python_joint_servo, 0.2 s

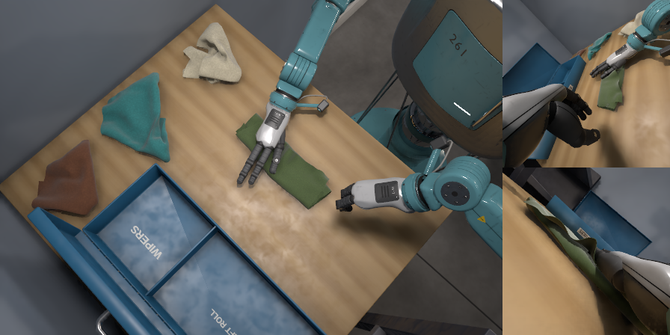R joints 11 27 -29 104 15 -29 12, 508 -135 811, 41 21 -89, 80 38 46, 30, tips 56 103 75, 27 143 97, 4 154 102. L joints 76 43 -82 128 45 -71 53, 427 83 954, 0 0 -100, -83 55 0, 31, tips 15 -24 124, 21 -70 125, 4 -70 125. Torso joints 317. Base. Camera 713 105 1773, -17 -24 -96, -82 57 1
right.servo_j([0.188, 0.470, -0.501, 1.813, 0.265, -0.514, 0.207])
right.gripper.move(0.030)
right.move_thumb(0.056, 0.103, 0.075)
right.move_index(0.027, 0.143, 0.097)
right.move_middle(0.004, 0.154, 0.102)
left.servo_j([1.328, 0.754, -1.430, 2.234, 0.787, -1.234, 0.931])
left.gripper.move(0.031)
left.move_thumb(0.015, -0.024, 0.124)
left.move_index(0.021, -0.070, 0.125)
left.move_middle(0.004, -0.070, 0.125)
torso.move(0.317)
base.move(0.000, 0.000, 0.000)

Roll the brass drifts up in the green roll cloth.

right.servo_j([0.186, 0.466, -0.502, 1.805, 0.257, -0.509, 0.205])
right.move_thumb(0.055, 0.104, 0.075)
right.move_middle(0.004, 0.153, 0.102)
left.servo_j([1.328, 0.754, -1.430, 2.233, 0.787, -1.233, 0.931])
